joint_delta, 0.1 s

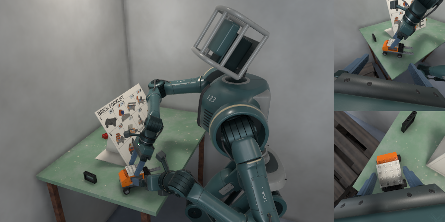R joints 80 17 -98 111 -128 75 75, 428 35 92, 41 19 -89, 41 -91 -1, 73. L joints -22 34 24 142 -98 71 -47, 336 206 172, 51 -70 -49, -85 -48 -20, 110. Torso joints 314. Base. Camera 225 983 802, 6 -90 -43, -100 -5 -3

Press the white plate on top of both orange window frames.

R500499500500499500501505 L499500500500500500499500 B500500500
